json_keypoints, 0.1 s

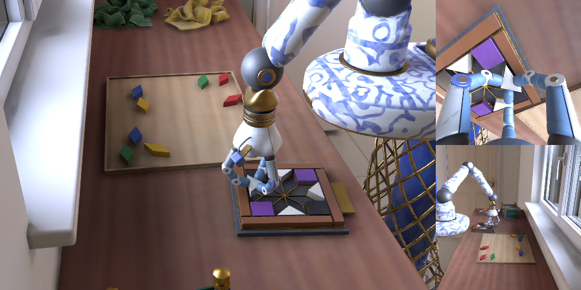R 403 257 43, -1 1 -100, 39 -92 -1, 20, tips 0 -18 133, 15 8 132, -15 9 133. Base. Camera 640 1050 667, -17 -82 -54, -98 18 3
{"arm": {"points": [404.1, 255.6, 163.3, 395.4, 275.1, 43.5, 410.8, 238.6, 43.0], "thumb": [0.0, -18.4, 132.6], "index": [15.0, 8.5, 132.0], "middle": [-15.4, 9.0, 132.6]}, "base": [0.0, 0.0, 0.000]}

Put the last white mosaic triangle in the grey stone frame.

{"arm": {"points": [403.7, 254.9, 161.0, 397.9, 267.6, 41.2, 407.3, 244.7, 40.9], "thumb": [0.0, -16.4, 130.8], "index": [11.3, 6.8, 130.1], "middle": [-10.8, 7.0, 130.2]}, "base": [0.1, 0.0, 0.000]}
